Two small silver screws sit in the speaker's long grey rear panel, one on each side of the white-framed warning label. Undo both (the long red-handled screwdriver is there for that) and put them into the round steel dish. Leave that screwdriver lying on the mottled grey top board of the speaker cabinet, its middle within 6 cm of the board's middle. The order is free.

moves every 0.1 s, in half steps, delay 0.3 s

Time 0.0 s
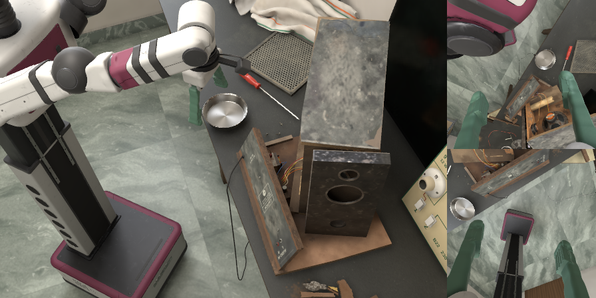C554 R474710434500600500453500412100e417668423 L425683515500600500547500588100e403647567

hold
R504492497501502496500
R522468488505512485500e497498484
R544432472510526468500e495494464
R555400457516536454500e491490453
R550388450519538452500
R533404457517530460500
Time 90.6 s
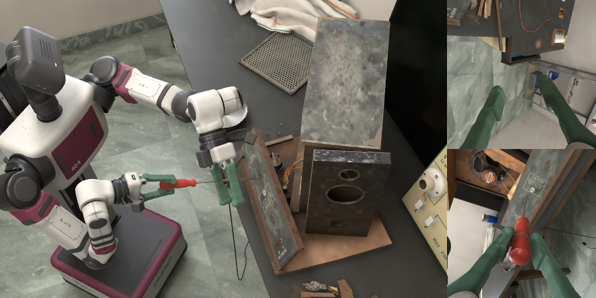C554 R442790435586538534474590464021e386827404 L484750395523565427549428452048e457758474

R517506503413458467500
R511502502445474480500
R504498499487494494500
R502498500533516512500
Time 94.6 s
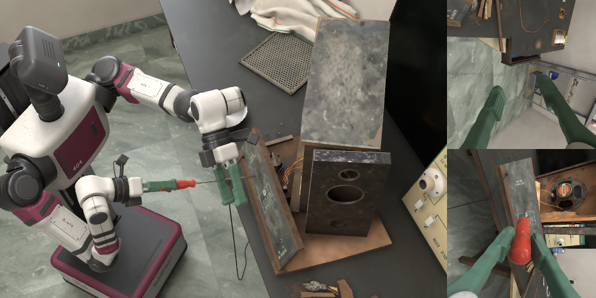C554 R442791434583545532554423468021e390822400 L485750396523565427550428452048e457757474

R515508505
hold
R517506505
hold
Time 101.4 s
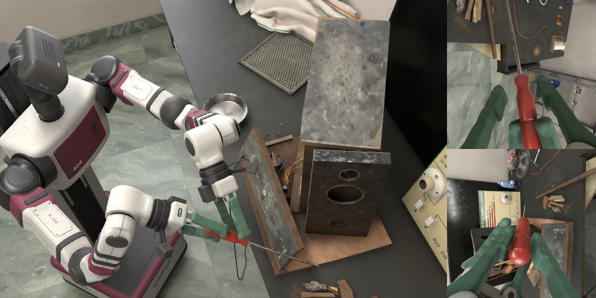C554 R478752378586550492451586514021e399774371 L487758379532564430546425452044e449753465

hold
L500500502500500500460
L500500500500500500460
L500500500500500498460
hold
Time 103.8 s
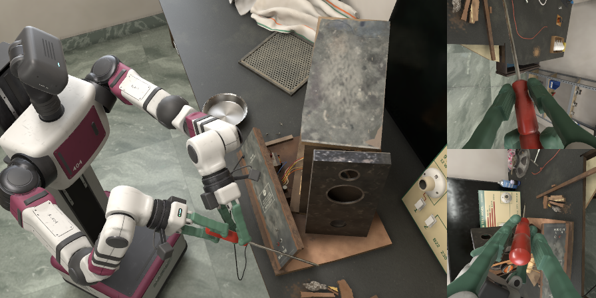C554 R478752378586550493451586514033e399774371 L488760377532564430546425452019e447750464

R466478504
R452470505
R450472505
R464480503
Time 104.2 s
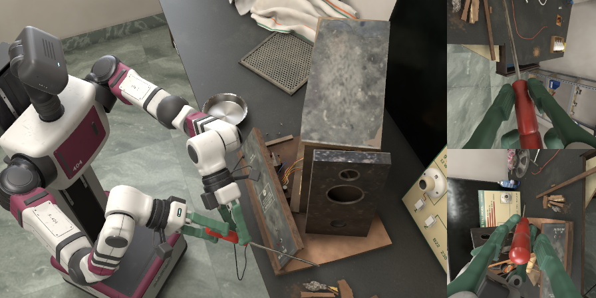C554 R477752379586551493451586513038e398773371 L489760377532564430546425452019e447750464

R486490501
R498498500500500500500
hold
hold
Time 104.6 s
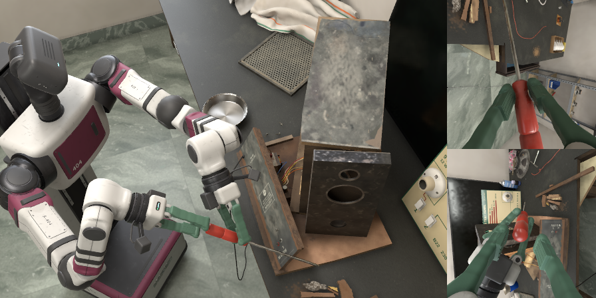C554 R467746379586550492451586514038e394770367 L488760377532564430546425453019e447750464

R500494500 L498494500
R500484502e502484502 L498484500e500484500
R500470502e500470500 L498470502e502472500
R498458502e500458500 L498456502e500456500
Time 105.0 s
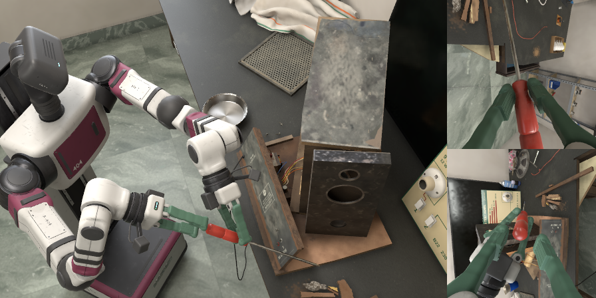C554 R467746379586550492451586514038e394770367 L488760377532564430546425453019e447750464

R498448500e502450502 L498446502e494442501
R498454500e502456502 L498454500e496450501
R498462500e500464500 L500462500e498460500
R500464500e500464500 L500464500e500462500
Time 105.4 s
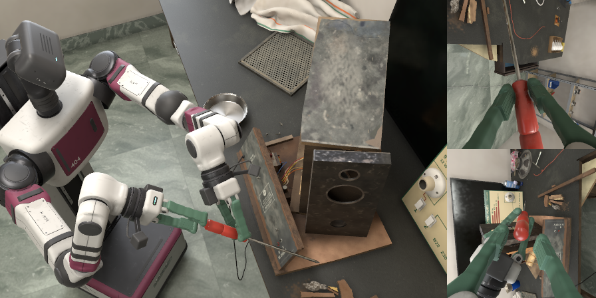C554 R467740379586550493451586514038e395763367 L488753377532564430546425452019e447744464

R500468500e500468500 L500466500e500466500
R500470502e500470500 L500470500e502472500
R500466502e500466500 L498466500e502466500
R500462500e500464500 L498462500e500464500
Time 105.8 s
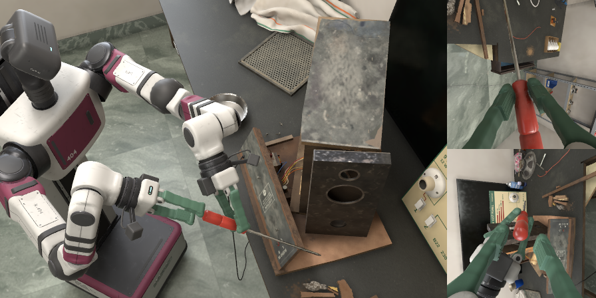C554 R467730379586550493451586514038e395754367 L488744377532564430546425452019e446734464

R498464500e500464500 L500464500e502466500
R498474500e498474498 L500474500e506480501
Le506494501
hold
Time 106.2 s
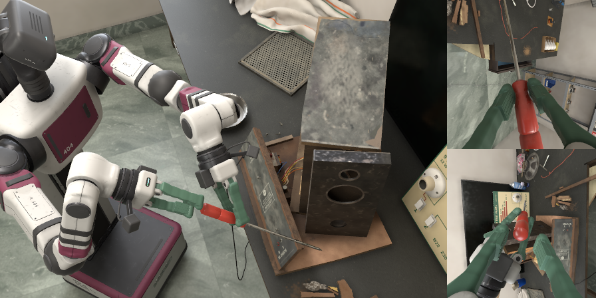C554 R467723379586550492451586514038e395747367 L488736377532564430546425452019e446726464

hold
hold
hold
L518482519500508490500
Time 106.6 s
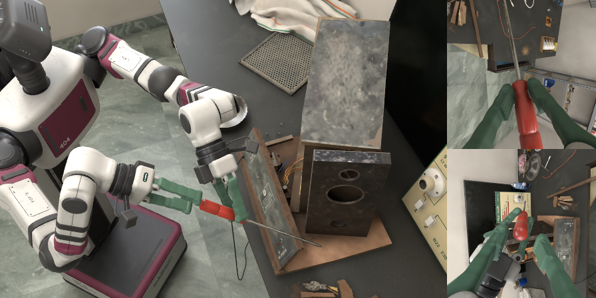C554 R467720379586550492451586514038e394743367 L488733377532564430546425452019e447724464

L539466537500516480500
L555460555503518475500
L561458568507518470500
L559460577513518469500
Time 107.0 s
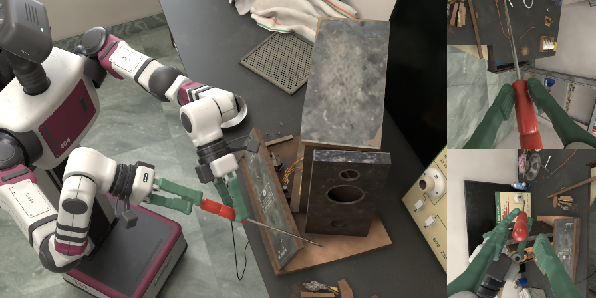C554 R467719379586550493451586514038e394743367 L490732378533563429542423451019e448724465

L554464582517516470500
L548470585519514472500
L547476589522514474500
L547482591524514475500
